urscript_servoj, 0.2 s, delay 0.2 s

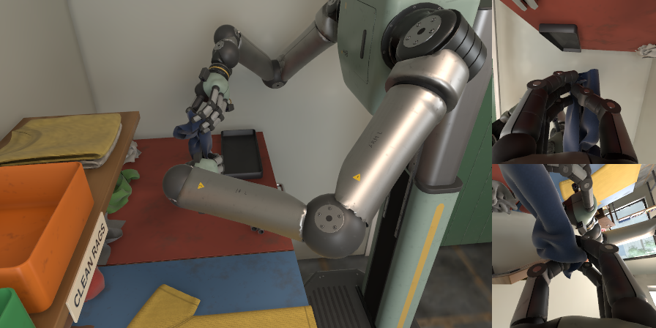R joints 32 31 -25 123 -69 -18 -7, 509 18 1114, 33 82 -47, -85 48 22, 0, tips 0 -3 141, 23 0 144, 0 13 148, -23 1 143. L joints 43 36 -51 86 -64 27 -64, 497 2 982, -17 -92 -34, 99 -17 -1, 0, tips 0 4 142, 23 -3 144, 0 -12 147, -23 -4 144. Torso joints 812. Base. Camera 444 830 1511, -5 -84 -54, -100 7 -3
servoj([0.5600, 0.5332, -0.4323, 2.1457, -1.2109, -0.3163, -0.1182]) # right
rq_move(255) # right
set_thumb([0.000, -0.003, 0.141]) # right
set_index([0.023, 0.000, 0.144]) # right
set_middle([0.000, 0.013, 0.148]) # right
set_ring([-0.023, 0.001, 0.143]) # right
servoj([0.7438, 0.6237, -0.8897, 1.4991, -1.1129, 0.4721, -1.1247]) # left
rq_move(255) # left
set_thumb([0.000, 0.004, 0.142]) # left
set_index([0.023, -0.003, 0.144]) # left
set_middle([0.000, -0.012, 0.147]) # left
set_ring([-0.023, -0.004, 0.144]) # left
set_torso([0.812])
set_base([0.000, 0.000, 0.0000])

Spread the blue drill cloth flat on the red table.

set_thumb([0.000, 0.005, 0.137]) # right
set_index([0.023, -0.001, 0.143]) # right
set_middle([0.000, 0.000, 0.143]) # right
set_ring([-0.023, -0.001, 0.143]) # right
servoj([0.6729, 0.6715, -0.8381, 1.6061, -1.0659, 0.4254, -1.0602]) # left
set_thumb([0.000, -0.005, 0.137]) # left
set_index([0.023, -0.001, 0.143]) # left
set_middle([0.000, -0.001, 0.143]) # left
set_ring([-0.023, -0.001, 0.143]) # left
